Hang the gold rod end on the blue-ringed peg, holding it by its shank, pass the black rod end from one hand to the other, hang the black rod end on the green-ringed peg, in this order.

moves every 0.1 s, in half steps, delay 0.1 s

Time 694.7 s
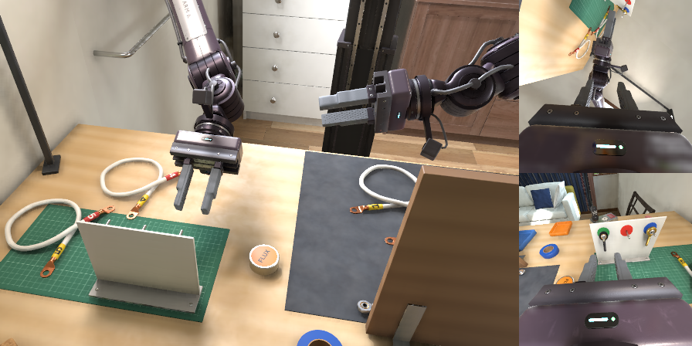C540 R478614363483537409402499518033e457549485 L529587393403523507476415453044e659557430

hold
hold
hold
hold
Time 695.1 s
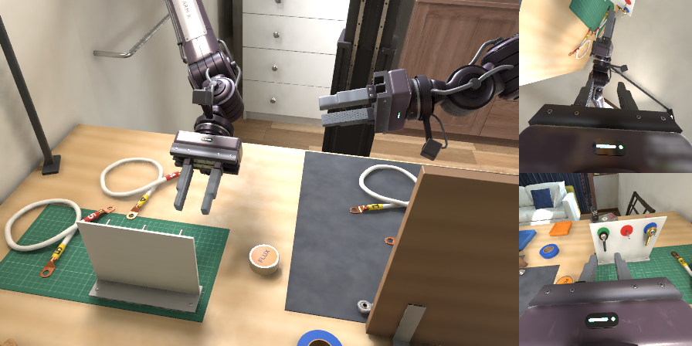C540 R478614363483536408402500518033e457549485 L528587393403523507476415454044e659557430

hold
hold
hold
hold
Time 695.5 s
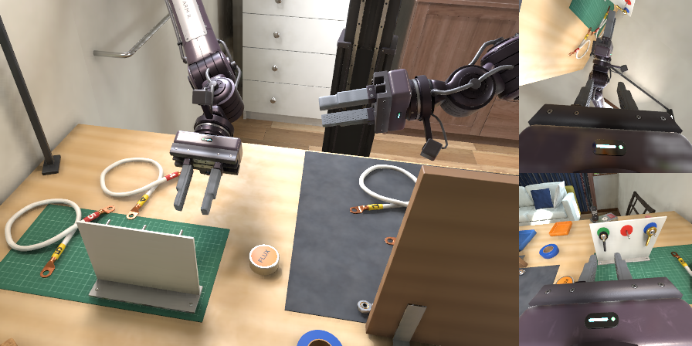C540 R478614363483537408402500518033e457549485 L528587393403523507476415453044e659557430

done
